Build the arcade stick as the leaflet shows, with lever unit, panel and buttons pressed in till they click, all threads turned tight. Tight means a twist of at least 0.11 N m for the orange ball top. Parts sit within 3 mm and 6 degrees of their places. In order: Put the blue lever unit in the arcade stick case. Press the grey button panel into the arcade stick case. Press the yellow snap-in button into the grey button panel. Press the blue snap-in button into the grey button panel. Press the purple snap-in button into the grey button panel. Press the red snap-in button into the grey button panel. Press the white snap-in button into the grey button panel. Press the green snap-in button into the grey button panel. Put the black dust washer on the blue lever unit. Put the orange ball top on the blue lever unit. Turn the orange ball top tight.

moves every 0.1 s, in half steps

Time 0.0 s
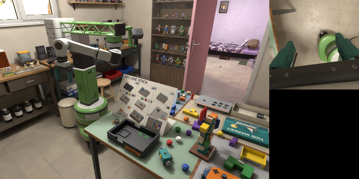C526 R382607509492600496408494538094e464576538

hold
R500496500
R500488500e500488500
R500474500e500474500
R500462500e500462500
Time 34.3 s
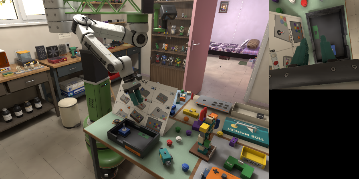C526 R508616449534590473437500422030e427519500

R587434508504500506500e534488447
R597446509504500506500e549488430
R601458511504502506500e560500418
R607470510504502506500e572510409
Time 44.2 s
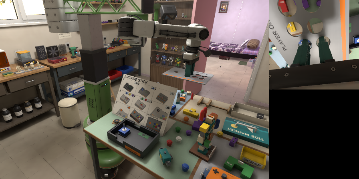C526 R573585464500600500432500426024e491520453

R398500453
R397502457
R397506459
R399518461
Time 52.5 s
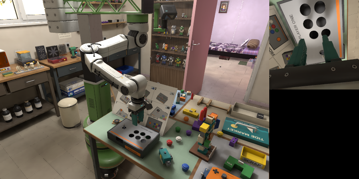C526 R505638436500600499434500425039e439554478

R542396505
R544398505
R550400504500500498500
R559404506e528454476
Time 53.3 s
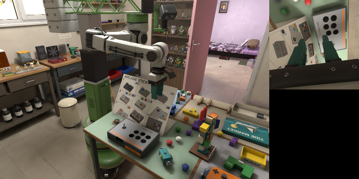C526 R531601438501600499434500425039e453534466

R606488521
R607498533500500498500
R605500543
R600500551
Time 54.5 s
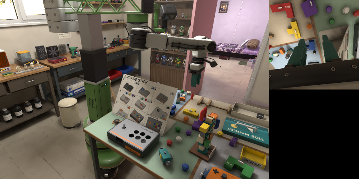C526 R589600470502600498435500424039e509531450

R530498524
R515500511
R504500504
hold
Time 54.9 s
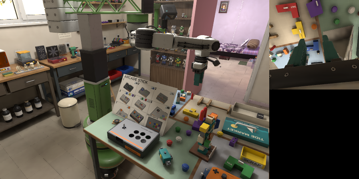C526 R593600473502600498435500424039e514531450

hold
hold
R517500487496504496500
R536500469493508492500
R559498450489514489500
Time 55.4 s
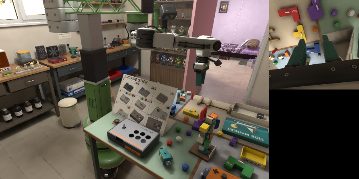C526 R597600470505600496433500426039e515531450

R576498436485518485500
R587498428483522483500e549508507
R587502424481522483500
R579524430481522483500
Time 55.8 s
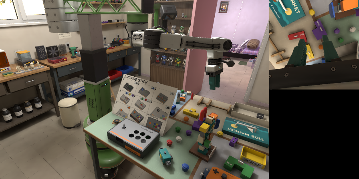C526 R613600456514598483423500437039e525533451

R568552441479522483500
R549580456479522485500
R532596468477522486500
R521606478477524488500
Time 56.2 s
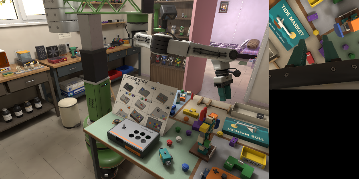C526 R624615446519592467414500450039e534540453

R515608483477524488500
R511610487477522490500
R507608487477522490500
R507598487479520491500
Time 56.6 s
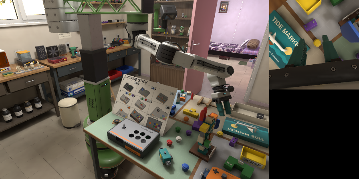C526 R627637442519584450406500465039e543552456

R505586490481518493500
R504564494486514495500
R502544496490508497500
R500522498494504498500
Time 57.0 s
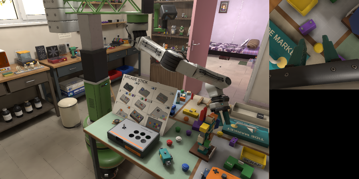C526 R628651440516578439403500474039e549562461

hold
hold
hold
hold
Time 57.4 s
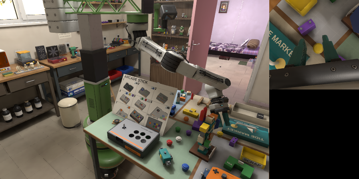C526 R628652440516577438403500475039e550563462

R498516500
R494532498
R494544498
R496542498
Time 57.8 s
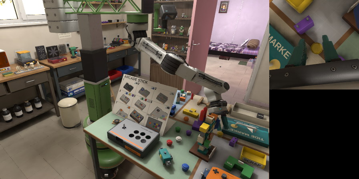C526 R627659440516577439403500475039e550566463

R498536502
R498524500
R498512500
hold
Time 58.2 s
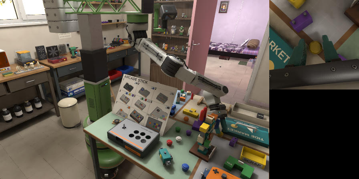C526 R627664440516577438403500475039e551570464

hold
R500498500500500500461
hold
hold
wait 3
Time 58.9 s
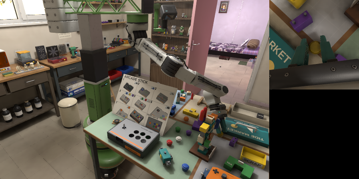C526 R627664440516577438403500475025e551570464

hold
hold
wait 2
R500488500
R500474500
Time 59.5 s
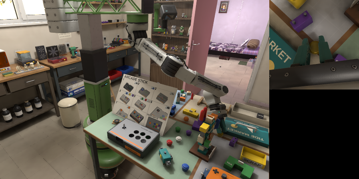C526 R627663440516577438403500475024e551570464

R500448500
R498424500
R500404500500498500500
R500394500
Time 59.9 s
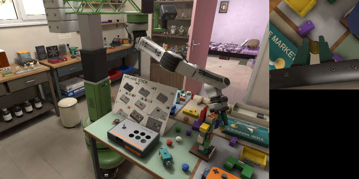C526 R627649440517577439403500474024e548560460

R500388500
R500388500500498500500
R500388500e485424487
R500388500
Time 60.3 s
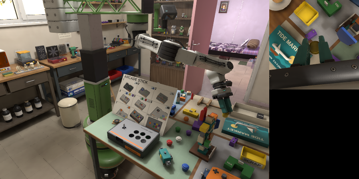C526 R627625440518577439404500473024e544545457

R500388500
R500390500500498502500
R496388498
R488390495500498500500
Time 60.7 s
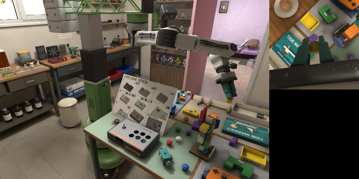C526 R627602440518577439404500472024e540531456

R471394490
R455402483500498500500
R434418477
R418438472500498500500
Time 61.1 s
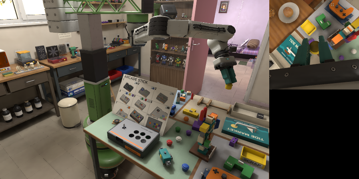C526 R618582437519577439404500470024e528519455

R405458467
R399474465
R395488465500498500500
R395496467
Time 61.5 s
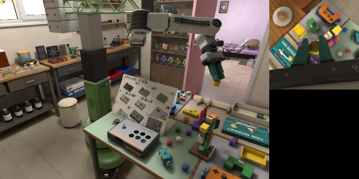C526 R597576430520577439405500469024e505513454

R394500469e388508508
R392500474e384526510
R390500478500498502500
R391500484
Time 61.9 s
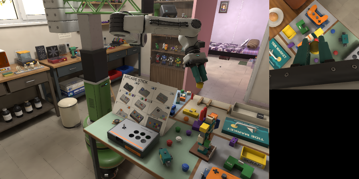C526 R575576424520577440405500468024e481516456

R389500494500498500500
R390500502
R390508510502498500500
R395522513
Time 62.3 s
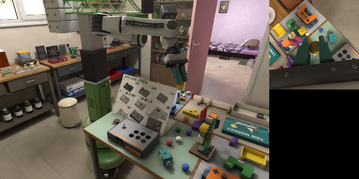C526 R552576424521577440406500467024e458517467

R403544515500498500500
R415564516
R431580515500498500500
R441590510e452552533
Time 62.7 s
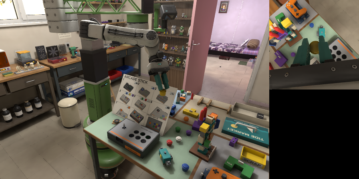C526 R534588428522577440406500465024e441526478

R451598510500498502500
R457602509
R463604509500498500500
R464604507e476570524
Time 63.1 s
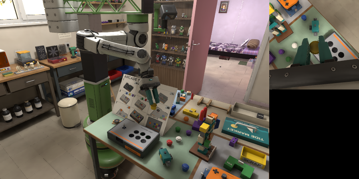C526 R524610429523577440407500464024e434540483

R464606507500498500500e478566526
R464604507e482566527
R466600506e486564527
R469594508502498500500
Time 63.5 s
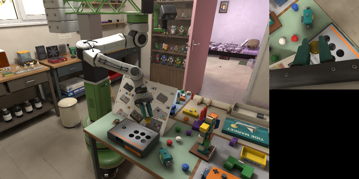C526 R517631430523577441407500463024e430554489

R472578506
R478560504
R486540503
R492526503
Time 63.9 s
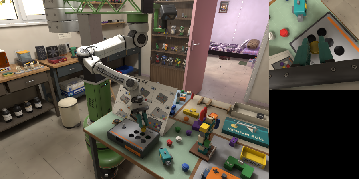C526 R513645431524577441407500462024e429562493

R496512502
hold
hold
hold
R500510500498498500500
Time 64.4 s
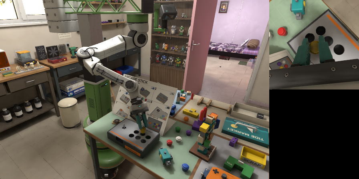C526 R512647432524577441407500462024e429563493

R500520500
R500522500
R500516500e504510498
R500514500e504508498
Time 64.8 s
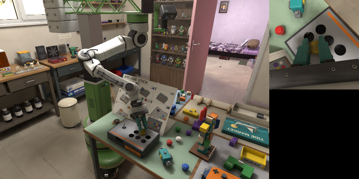C526 R512651432524577441408500462024e429566494

R500514500e504508498
hold
hold
hold
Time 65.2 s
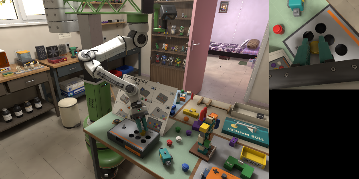C526 R512653432524577441408500462024e430567494

R498506500
R498512500
R500516500
R500516500
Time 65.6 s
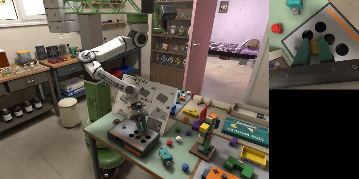C526 R512655432524577441408500462024e430569494

R500514500
R500514500
R500516500
R500518500
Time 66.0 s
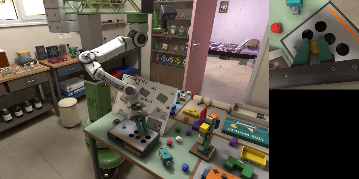C526 R512656432525576441408500461024e430570495

hold
hold
R500510498502502502500
R500504498
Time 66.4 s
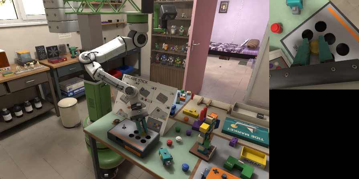C526 R512656432525576440408500462024e430570495

R500498500
R500494500
R500492500
hold
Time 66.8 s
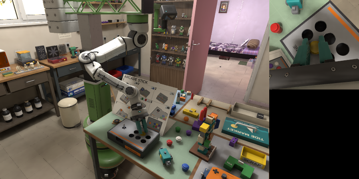C526 R512656432524577441408500462024e430570494

hold
R500496500
R500498500498500500510
R500500500498500500507
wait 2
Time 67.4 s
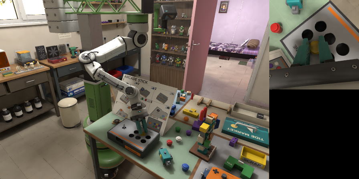C526 R512656432524577441408500461027e430570495

R498500500
hold
hold
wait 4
R500502502
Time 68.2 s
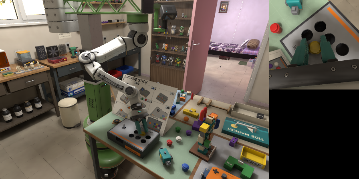C526 R512656432524577441408499462031e430570495

hold
R500500500
Re502492494
hold
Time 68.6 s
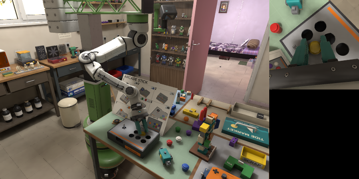C526 R512656432524577441408499462031e430570494

R502490498500500500509
R506472496
R521456480500494500500
R545454457500488500500
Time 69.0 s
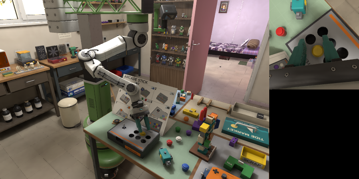C526 R515649429526577441409499459040e431566492

R566464437500484500500e550454418
R577478428500484500500
R581488424500484500500
R583496422500482500500
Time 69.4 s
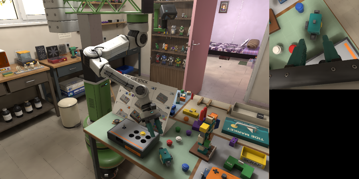C526 R531646414532577445414499449040e443559475

R581498424500482500500e585470426
R579500424500482500500e593466429
R579502424500484498500e598468437
R579506426500484498500e608472442
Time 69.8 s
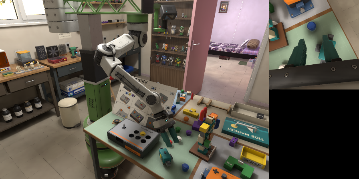C526 R548646398539577450421500439040e463553460

R575512430500484500500e597496457
R566524437500484500500e573538477
R549530450500488500500
R532528466500492498500
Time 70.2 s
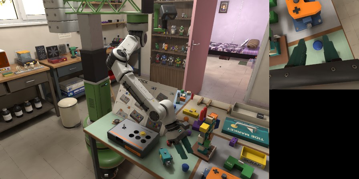C526 R561651385544577454427500431040e479557454

R517520483500494498500
hold
R498502500498500500500
hold
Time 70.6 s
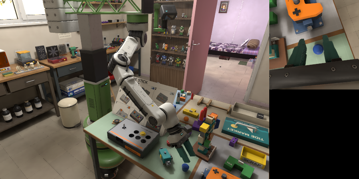C526 R562653384545577454429500430040e481563454

hold
R496516500
R494532498
R494544498
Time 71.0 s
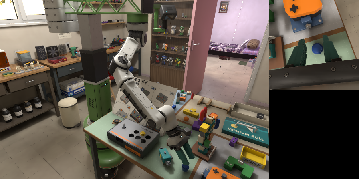C526 R561657384545577454429500430040e481566455

R494542498
R496536500
R498524500
R500512500
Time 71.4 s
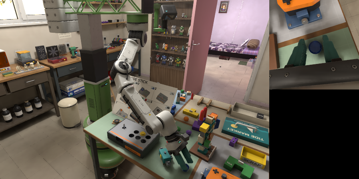C526 R560664384545577454429500430040e482574457

hold
hold
R500498502500500500461
hold
R500500500
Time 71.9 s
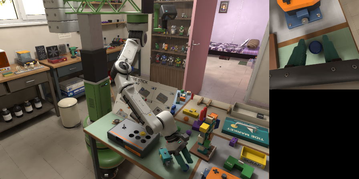C526 R561664384545577454429500430040e482574457

hold
hold
hold
hold
